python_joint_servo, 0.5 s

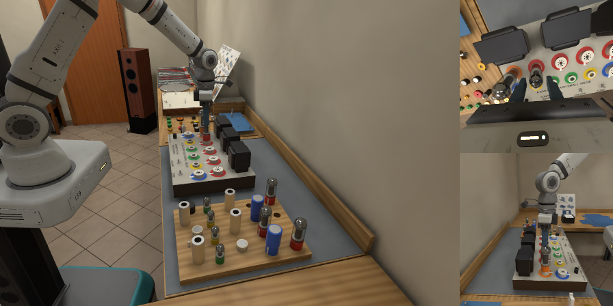R joints -37 31 99 0 49 31, 493 331 164, 0 0 -100, 11 -99 0, 41. Torso joints 507. Base. Camera 589 -605 532, 0 88 -48, 100 2 3
arm.servo_j([-0.652, 0.544, 1.735, 0.000, 0.862, 0.544])
arm.gripper.move(0.041)
torso.move(0.507)
base.move(0.000, 0.000, 0.000)

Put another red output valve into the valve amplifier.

arm.servo_j([-0.536, 0.431, 1.705, -0.006, 1.008, 0.366])
base.move(0.000, 0.000, -0.001)
